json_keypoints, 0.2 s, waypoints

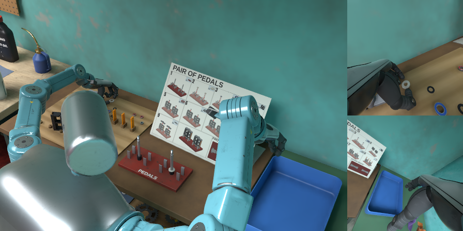R 421 -340 361, 0 0 -100, 97 -26 0, 96, tips 15 -12 123, 21 106 124, 4 106 125. L 662 510 5, 7 -40 -91, -98 -18 0, 19, tips 17 -23 106, 17 -71 107, 6 -43 74. Base. Camera -293 -671 1067, 61 52 -60, 66 -75 1
{"right": {"points": [421.2, -340.6, 480.9, 365.3, -325.5, 360.9, 477.4, -355.4, 360.9], "thumb": [15.0, -12.1, 123.1], "index": [21.2, 105.6, 124.2], "middle": [4.0, 106.3, 125.3]}, "left": {"points": [653.2, 558.2, 114.9, 642.5, 506.4, 5.4, 681.1, 513.4, 5.4], "thumb": [17.2, -22.7, 106.2], "index": [16.8, -70.7, 107.4], "middle": [6.2, -43.2, 73.9]}, "base": [0.0, 0.0, 0.000]}

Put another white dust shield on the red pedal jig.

{"right": {"points": [421.8, -340.2, 481.0, 365.8, -325.2, 361.0, 477.9, -355.0, 361.0], "thumb": [15.0, -12.0, 123.1]}, "left": {"points": [653.4, 558.0, 112.0, 646.0, 507.0, 2.5, 677.5, 512.6, 2.4], "thumb": [17.1, -27.8, 106.2], "index": [16.8, -65.9, 107.4], "middle": [6.2, -43.2, 74.0]}}
